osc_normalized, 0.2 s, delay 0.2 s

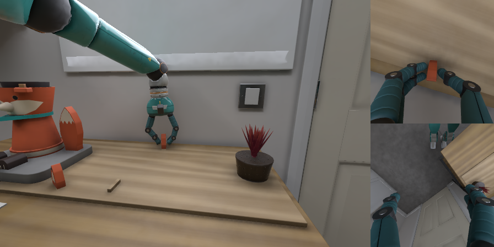R 418 -135 407, 0 0 -100, 0 100 0, 126, tips 0 -75 146, 12 74 147, -12 74 147. L 519 531 37, 5 -5 -100, -78 62 -7, 21, tips 0 19 145, 12 -19 146, -12 -20 146. Base. Head 46 13. Camera 173 67 226, 68 70 -22, 72 -70 0

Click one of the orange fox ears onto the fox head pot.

[0.000, 0.000, 0.000, 0.000, 0.000, 0.000, -1.00, 0.000, 0.000, 0.000, 0.000, 0.000, 0.000, 0.000, 0.000, 0.000, 0.000, 0.000, 0.000, 0.000, 0.000, 0.000, 0.88, 0.000, -0.060, -0.023, 0.000, 0.031, -0.015, 0.000, 0.038, -0.015, 0.000, 0.000, 0.000, 0.000, 0.000]
